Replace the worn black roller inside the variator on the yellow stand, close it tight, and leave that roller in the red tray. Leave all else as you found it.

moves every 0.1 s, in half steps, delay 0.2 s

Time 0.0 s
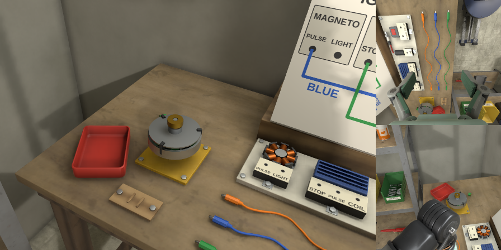C538 R582563300500600500454500411096e586511276

hold
B504500500
B513500502
B525500504
B538500505
B549500506
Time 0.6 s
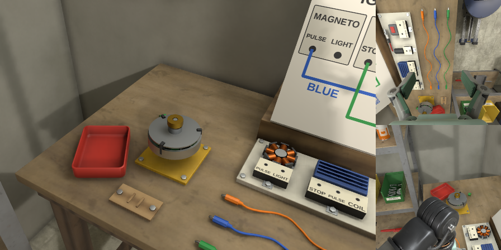C538 R576563302500600500455500411096e581511278

B556499507
B561499508
B563499508
B563498508
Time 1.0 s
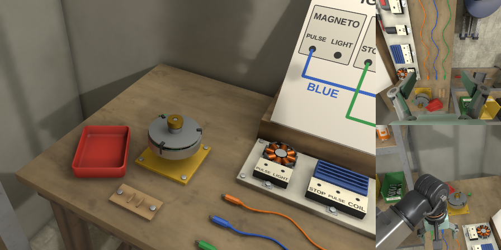C538 R552563312500600500456500410096e557511288

B560498508
B554498507
B546498506
B535498505
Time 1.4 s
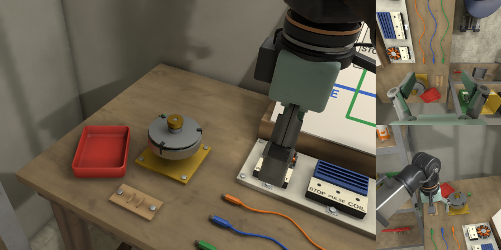C538 R525563323500600500459500409096e531511299

B523498503
B510499501
hold
hold
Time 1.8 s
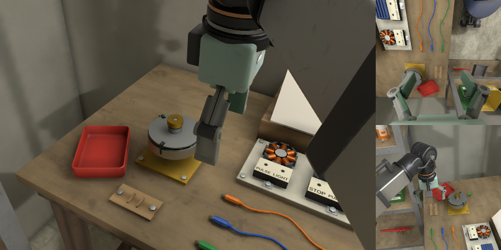C538 R514563328500600500459500409096e519511304

hold
hold
hold
R498502508500512500500
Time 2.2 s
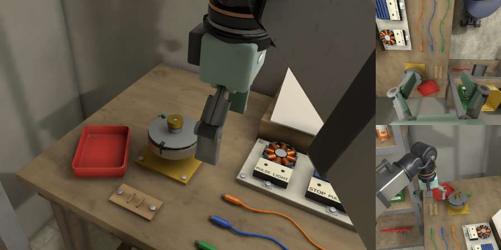C538 R514563328500600500459500409096e520511304

R494504517500526500495
R491506530500546500500
R488508539500564500490
R484510546500586500500
R482514552500604500494
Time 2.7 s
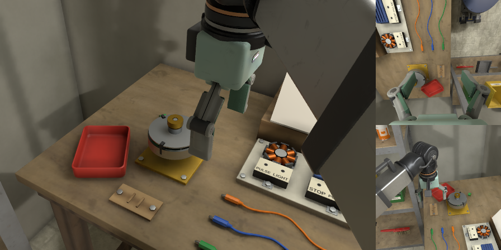C538 R513563331500600500444500417086e519512308

R480516556500620500500
R482518557500630500495
R480518556500636500500
R481518554500638500494
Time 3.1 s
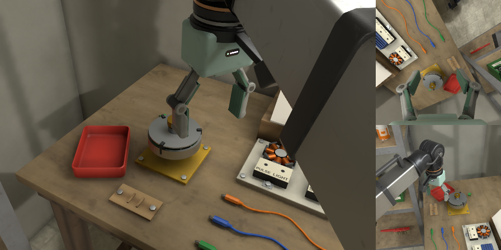C538 R510566340500600500406500465077e516514317

R482518552500638500500
R483520551500638500495
R485520549502638501500
R485520549502640501500
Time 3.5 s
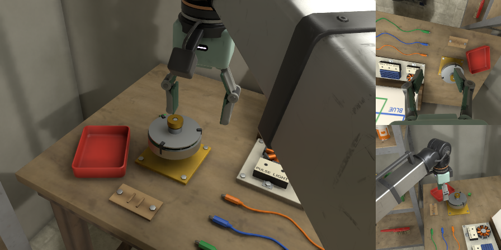C538 R507569349500600499411500545065e513516327

R485522549500640500497
R483524551500638500500
R482526552500638500500
R482528552500636500500
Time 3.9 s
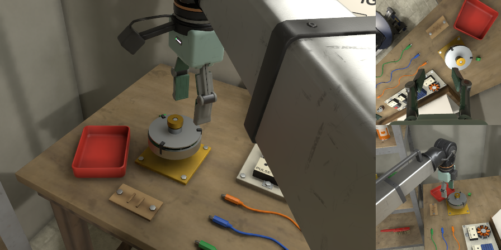C538 R504573358500600500472500596060e510519335

R483530551500630500500
R483530548500618500500
R486528543501600498500
R487526537501582498500
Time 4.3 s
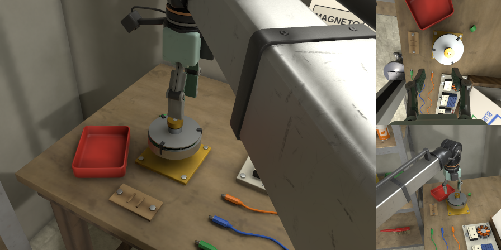C538 R501578367500600500549500587060e507524344

R491522530500560500500
R492516521500542500500
R496510511500524500500
hold
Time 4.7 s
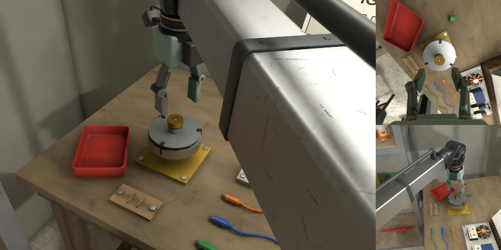C538 R499582373500600500583500555060e506527349

hold
hold
hold
R501512503502500501491
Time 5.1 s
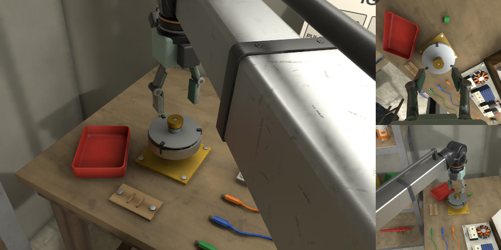C538 R499583374500600500587500549060e505528350

R500524504502500501484
R498542503
R498550503
R499548502
R499536502
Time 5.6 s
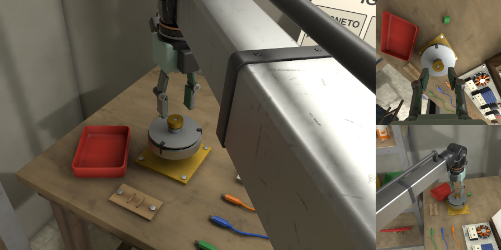C538 R499588374500600500587500549044e505533350

R500524500
R500512500
R500506500
hold
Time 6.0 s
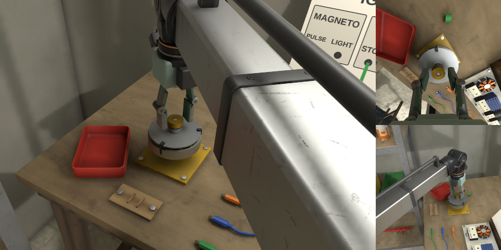C538 R499594375500600500587500549044e505537350

R500500500500500500475
hold
hold
hold
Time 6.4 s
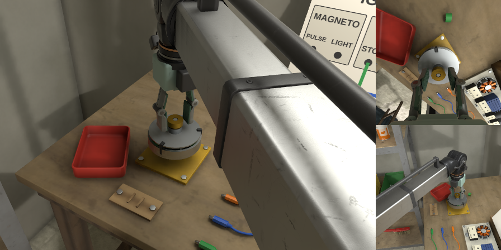C538 R499594375500600500587500549044e505537350

hold
hold
hold
hold
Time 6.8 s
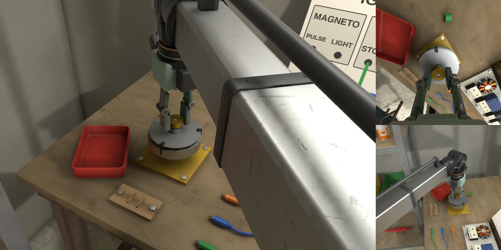C538 R499594375500600500587500549030e505537350

R500500500500476500500
R500500500500446500500
R500500500500406500500
R500498500500378500500
R500498500500360500500
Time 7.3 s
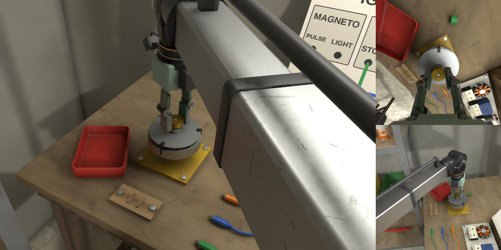C538 R499594375500600500571500570029e505538350

R500498500500352500500
R500498500500350500500
R500498500500350500500
R500498500500350500500
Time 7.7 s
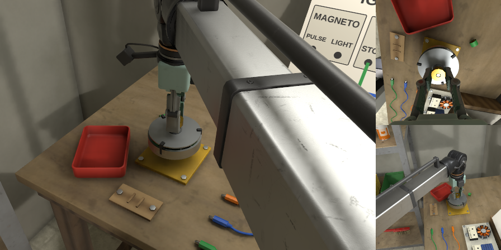C538 R499594374500600500483500599028e505537350

R500498500500348500500
R500498500500348500500
R500498500500348500500
R500498500500350500500
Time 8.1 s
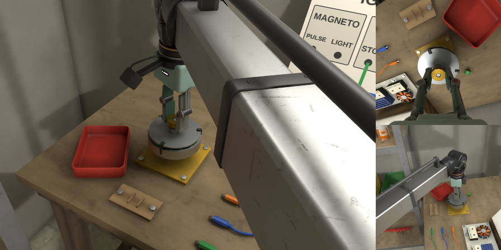C538 R499594374500600500418500558028e505537350

R500498500500350500500
R500498500500350500500
R500498500500348500500
R500498500500348500500
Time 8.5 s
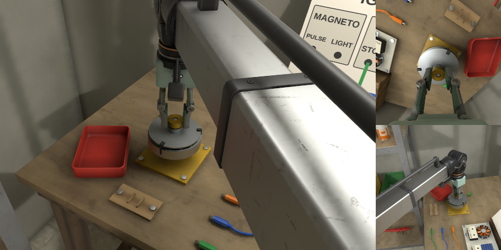C538 R499594374500600500404500473028e505537350

R500498500500350500500
R500498500500350500500
R500498500500350500500
R500498500500348500500
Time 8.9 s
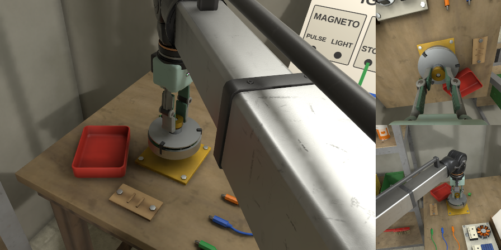C538 R499594374500600500471500404028e505537350

R500498500500348500500
R500498500500348500500
R500498500500350500500
R500498500500350500500
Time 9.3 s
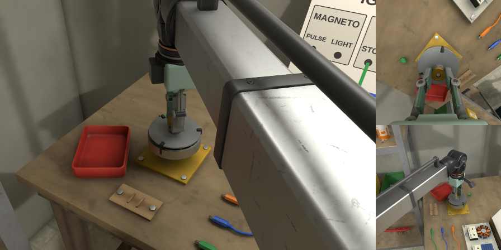C538 R499594375500600500548500412028e505537350

R500498500500354500500
R500498500500374500500
R500498500500406500513
R500498500500464500500
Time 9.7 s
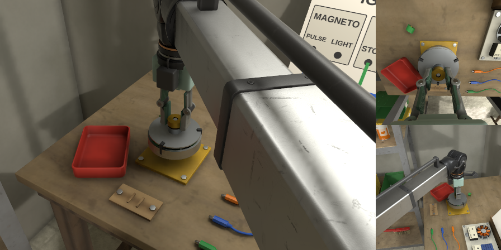C538 R499594375500600500597500478028e505537350

R500498500500524500500
R500500500500582500500
R500502500500620500500
R500500500500642500500
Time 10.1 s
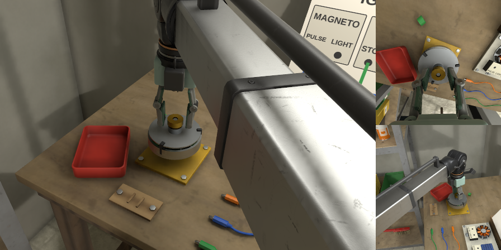C538 R499594375500600500597500478042e505537350

R500500500500648500500
R500500500500650500500
R500500500500652500500
R500500500500652500500
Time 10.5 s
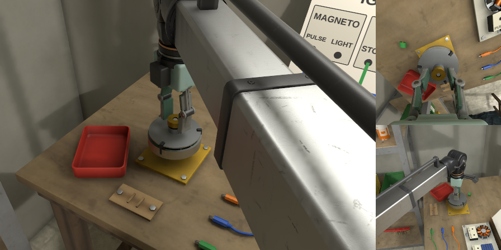C538 R499594375500600500537500407042e505537350

R500500500500652500500
R500500500500652500500
R500500500500652500500
R500500500500650500500
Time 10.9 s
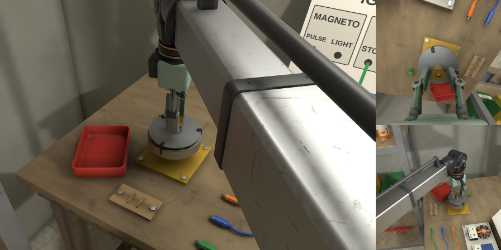C538 R499594375500600500460500408042e505537350

R500500500500650500500
R500500500500652500500
R500500500500652500500
R500500500500652500500
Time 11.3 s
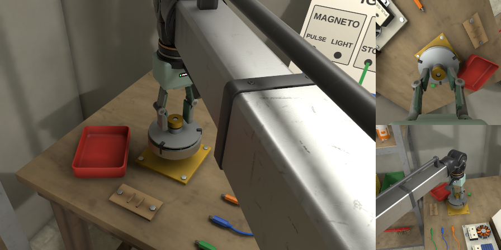C538 R499594375500600500404500474042e505537351

R500500500500652500500
R500500500500652500500
R500500500500650500500
R500500500500650500500
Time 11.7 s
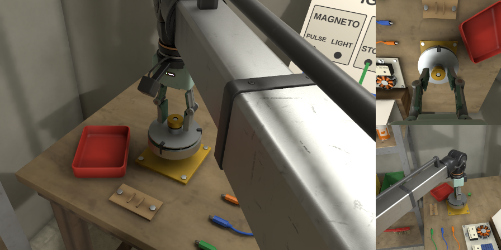C538 R499594375500600500420500559042e505537351

R500500500500650500500
R500500500500652500500
R500500500500648500500
R500500500501628498500
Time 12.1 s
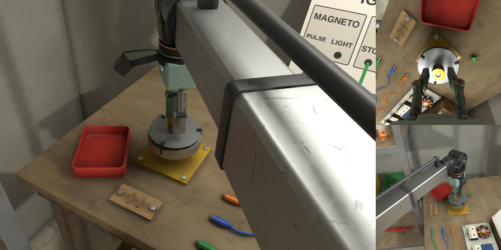C538 R499594375500600500496500600042e505537351

R500500500501594498484
R500500500500534500500
R500500500500476500500
R500500500500418500500
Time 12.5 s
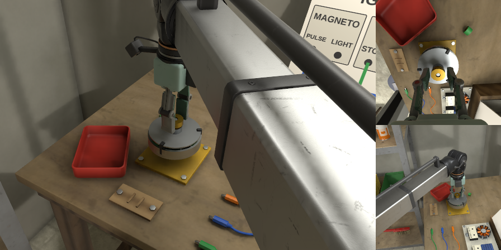C538 R499594375500600500553500585031e505537351

R500500500500380500500
R500500500500358500492
R500500500500352500500
R500500500500350500500
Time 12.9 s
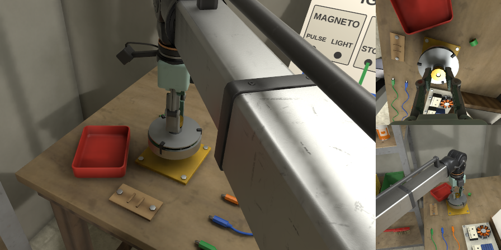C538 R499594374500600500496500600031e505537350

R500500500500348500500
R500500500500348500500
R500500500500348500500
R500500500500348500500
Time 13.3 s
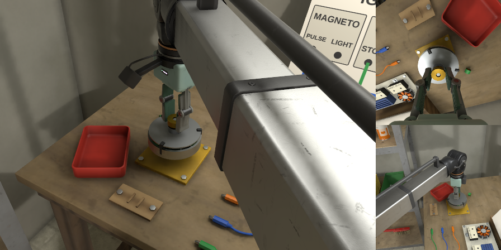C538 R499594374500600500420500560031e505537350

R500500500500348500500
R500500500500348500500
R500500500500348500500
R500500500500348500500
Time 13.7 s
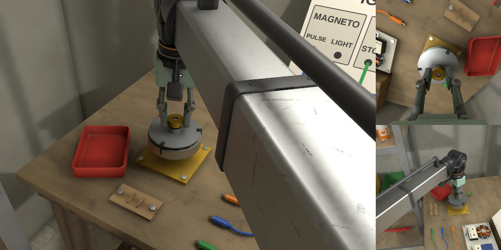C538 R499594374500600500407500463031e505537350

R500500500500348500500
R500500500500348500500
R500500500500348500500
R500500500500350500500
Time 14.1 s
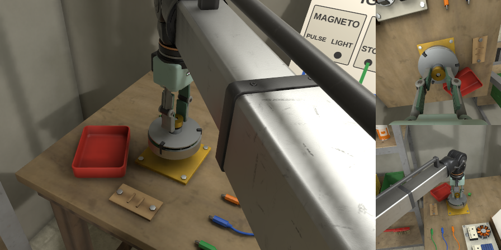C538 R499594374500600500471500404031e505537350

R500500500500350500500
R500500500500348500500
R500500500500348500500
R500500500500348500500
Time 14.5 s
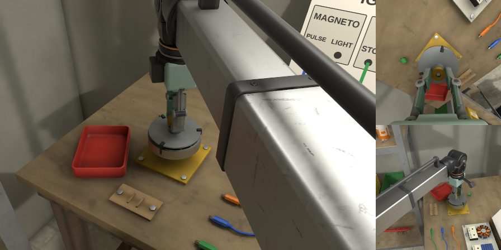C538 R499594375500600500556500417031e505537350

R500500500500352500500
R500500500500374500500
R500500500500402500500
R500500500500440500500
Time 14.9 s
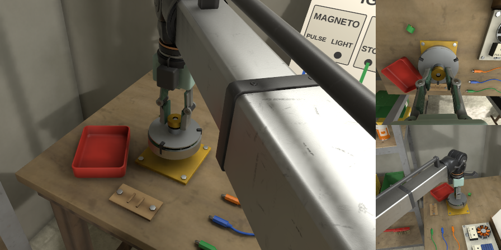C538 R499593375500600500598500478031e505537351

hold
hold
hold
hold
